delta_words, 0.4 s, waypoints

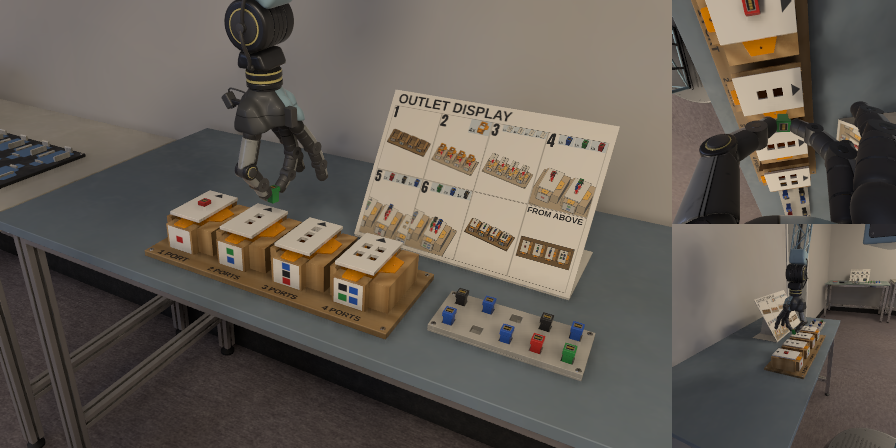R -106 428 989, 4 100 4, 66 -5 75, 15, tips 0 -21 175, 30 96 176, 0 17 178, -30 94 176. Camera 577, 1 46 89, 100 -1 0

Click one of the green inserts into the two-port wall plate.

R left 28 up 2 away 14 ccw 12 tipleft 1 close 14t500509497i500500500m500487495r500500500
